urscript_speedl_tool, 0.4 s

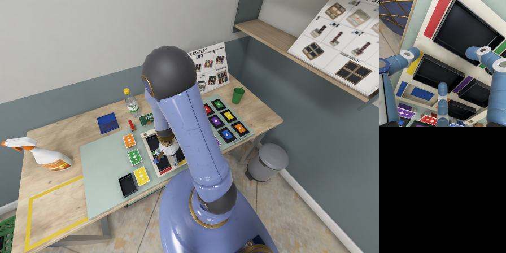R -95 716 336, 1 100 -1, -48 1 87, 79, tips 0 -47 146, 41 24 146, -41 24 146. Base. Camera 779, 0 81 59, 100 0 0

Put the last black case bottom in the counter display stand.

speedl(in_tool([0.221, -0.021, 0.000, -0.01, -0.01, -0.05]), a=5)
rq_move(112)
set_thumb([0.000, 0.000, 0.000])
set_index([0.000, 0.000, 0.000])
set_middle([0.000, 0.000, 0.000])
set_base([0.000, 0.000, 0.000])
